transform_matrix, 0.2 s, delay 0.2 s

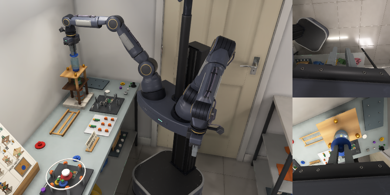R 345 -663 408, 0 -1 -100, -92 -40 0, 14. L 321 440 326, 0 0 -100, 86 50 0, 22. Base. Camera 1022 936 1165, -53 -64 -56, -77 63 2
right matrix: 0.398 -0.917 0.001 0.345 -0.917 -0.398 -0.005 -0.663 0.005 0.002 -1.000 0.408; gripper: 0.014
left matrix: -0.503 0.864 -0.005 0.321 0.864 0.503 0.004 0.440 0.006 -0.002 -1.000 0.326; gripper: 0.022
base: 0.000 0.000 0.000

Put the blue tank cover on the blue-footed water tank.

right matrix: 0.398 -0.917 0.000 0.346 -0.917 -0.398 -0.005 -0.664 0.004 0.001 -1.000 0.396; gripper: 0.000
left matrix: -0.503 0.864 -0.004 0.321 0.864 0.503 0.003 0.439 0.005 -0.002 -1.000 0.326
